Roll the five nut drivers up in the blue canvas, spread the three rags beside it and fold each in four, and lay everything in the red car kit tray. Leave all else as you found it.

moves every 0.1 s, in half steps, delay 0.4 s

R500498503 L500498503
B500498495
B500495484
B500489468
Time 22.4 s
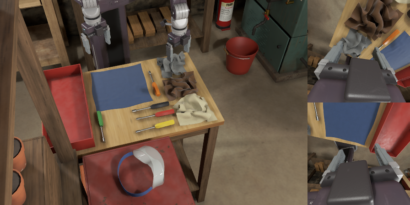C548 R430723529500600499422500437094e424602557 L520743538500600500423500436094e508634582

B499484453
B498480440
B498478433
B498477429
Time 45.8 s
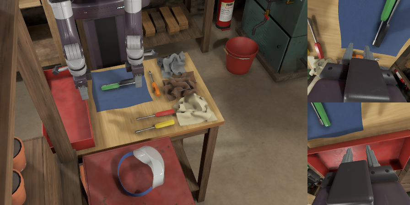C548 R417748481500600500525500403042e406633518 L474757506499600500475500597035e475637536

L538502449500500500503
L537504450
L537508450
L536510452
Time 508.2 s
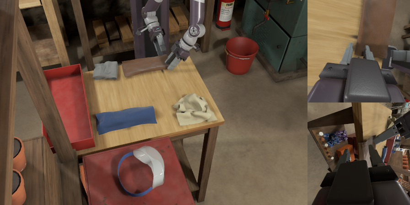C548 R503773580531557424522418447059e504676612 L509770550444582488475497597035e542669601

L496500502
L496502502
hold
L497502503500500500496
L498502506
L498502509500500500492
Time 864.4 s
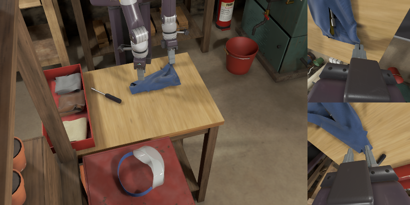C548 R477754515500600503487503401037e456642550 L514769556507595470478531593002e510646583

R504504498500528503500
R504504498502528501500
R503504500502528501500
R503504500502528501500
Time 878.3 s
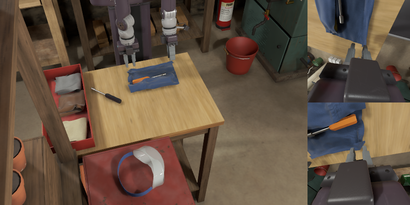C548 R462760542503600491403500476024e451636563 L513763558506596473478528593024e510639585

R497486485503474503504 L503484484507500501500
R497488482503470503500 L506484481507500501500
R497490482504468501500 L504486480507500501504
R496490483504466501500 L504486480507500501500
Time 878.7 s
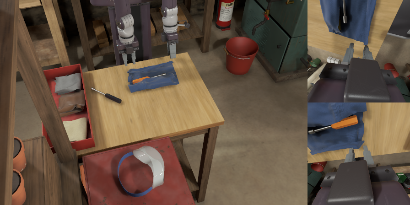C548 R462757540502600496405500468029e452632558 L514758556505597478477523595031e511635585

R497490482502464501505 L504488480507500501500
R497490482500464500500 L506490481506500502500
R497492485502468501500 L504492483506500502500
R499496492502480501500 L503496490
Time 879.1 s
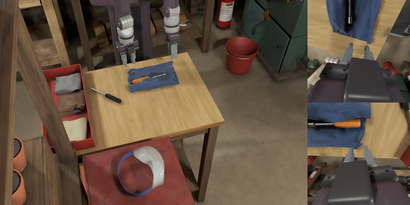C548 R462754537501600498414500449033e451630555 L515755552504598483477518596035e512631578

L501498496500500500503
Re501502498 L500498500e499502507
Re510490472 Le498502506
R499498502e501502498 Le499502504
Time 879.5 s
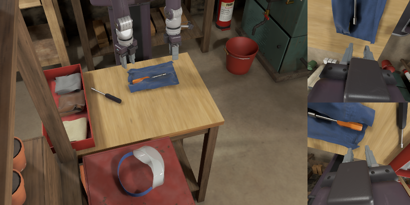C548 R461752533500600500430500429038e450630554 L516753548503599488477512597035e513628570

hold
hold
hold
Le499502507
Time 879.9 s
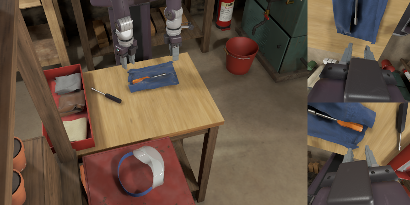C548 R461753532500600500432500427038e450630554 L516753547503599488477512597038e513628570

Le498504509
R499498502500500500503 L499498502501500498503
R498498496500490500500e500502497 L500496494503500500500e502500491
R499498489501478498500e498502499 L502498488504500501500e506500481
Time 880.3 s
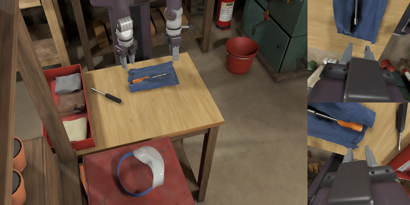C548 R461753532500600500432500427038e450630554 L516753547503599488477512597038e513629570

R500498487501472498500 L503498484504500501500
R500498487498470499500 L503498484504500501500
R500500487498470499500 L503498484504500501500
R499498486500468500500 L503498484504500501500
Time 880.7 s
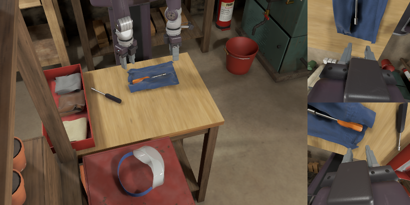C548 R461752531500600500434500425041e450630553 L516753547503599489477512597041e513628569

R499498486500468500500e514490459 L504500485e505506491
R500498487500468500500e514492462 L503498481503500503500e502506504
R498500490500466500500 L500496484505500504500
R500496487498466499500 L496490483505500504500
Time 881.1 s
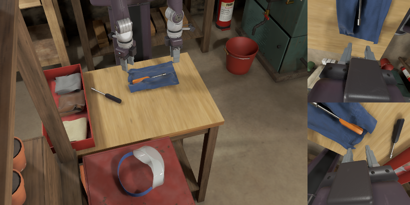C548 R461752528500600500452501412041e449631552 L517753543502600492477508597041e514628563

R499500489498468499500 L497496485
R499500489500468500500 L499498486503500500500
R499498489500470500500 L502498486504500501500
R501498490500472500500 L502498488
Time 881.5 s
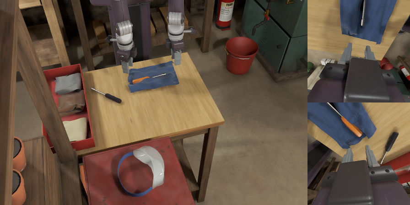C548 R461752525500600501474501403041e450630547 L518753540502600495477505597041e515629561

R501498490500474500500 L501498490502500501500
R499498492500478500500 L501498490502500501500
R499498492498480499500 L501498490
R501498493498482499500 L501498493
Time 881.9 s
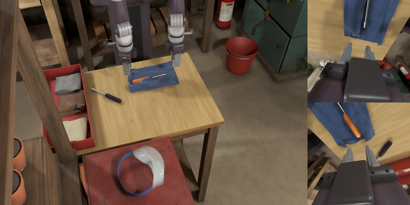C548 R461752522500600501498501400041e450631546 L518753536501600498477502597041e515630561

R501498496500486500500 L501500496
R500498497500490500500 L500500497501500498500
hold
hold
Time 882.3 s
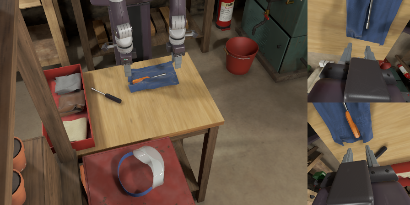C548 R461752520500600501516501401041e449631545 L518753534500600500477500597041e516631560

hold
L497498503499494502500
L496498502499488502497
L494500500500484500500
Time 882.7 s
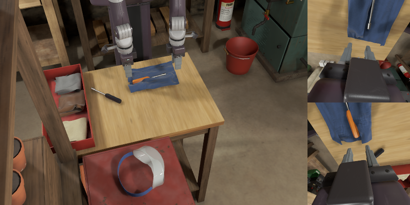C548 R461752519500600501523501403041e449632545 L518753533501600500477500597041e516632560

L493500499500482500500
L490500499500478500500
L490502499500476500500
L490502499500474500500
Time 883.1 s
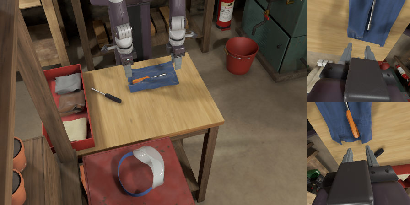C548 R461752519500600501523501403041e449632545 L518753533500600500472500596038e516631560

L490502499500472500500
L488502498500470500500
L487502500500470500497
L487502500500468500497
